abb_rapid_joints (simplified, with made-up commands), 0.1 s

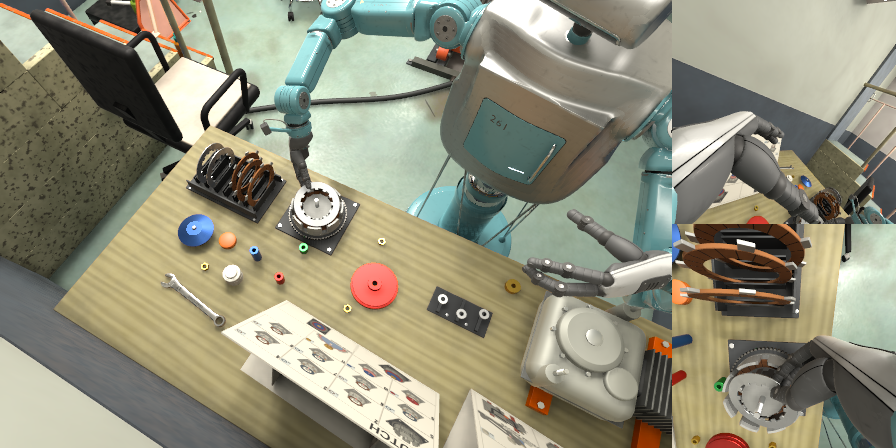R joints 20 74 -23 102 92 -60 132, 474 -362 89, 47 78 -42, -20 -37 -91, 0, tips 15 38 124, 23 54 125, 7 53 125. L joints 55 29 5 118 83 -82 68, 482 153 464, -8 -96 -26, -99 10 -7, 96, tips 15 12 123, 21 -106 124, 4 -106 125. Torso joints 264. Base. Camera 855 53 977, -34 -28 -90, -63 78 -1
T_ROB_R: MoveAbsJ [20.0,74.2,-23.5,102.4,91.9,-60.3,132.2], v10, fine, tool0;
T_ROB_R: g_MoveTo 0.0;
T_ROB_R: Set_thumb [15.1,38.5,123.8];
T_ROB_R: Set_index [23.0,53.8,124.9];
T_ROB_R: Set_middle [6.6,53.0,125.5];
T_ROB_L: MoveAbsJ [54.6,28.6,4.6,118.2,83.1,-81.7,68.0], v10, fine, tool0;
T_ROB_L: g_MoveTo 96.0;
T_ROB_L: Set_thumb [15.1,11.9,123.1];
T_ROB_L: Set_index [21.2,-105.6,124.3];
T_ROB_L: Set_middle [4.1,-106.1,125.3];
Set_torso [263.7];
Set_base [0.0,0.0,0.0];

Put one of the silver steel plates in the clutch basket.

T_ROB_R: MoveAbsJ [27.6,72.5,-27.1,104.5,83.6,-70.8,140.0], v400, fine, tool0;
T_ROB_R: g_MoveTo 2.2;
T_ROB_R: Set_thumb [15.2,37.0,123.3];
T_ROB_R: Set_index [22.9,55.1,124.3];
T_ROB_R: Set_middle [6.6,54.5,124.5];
Set_base [-0.1,0.0,0.0];
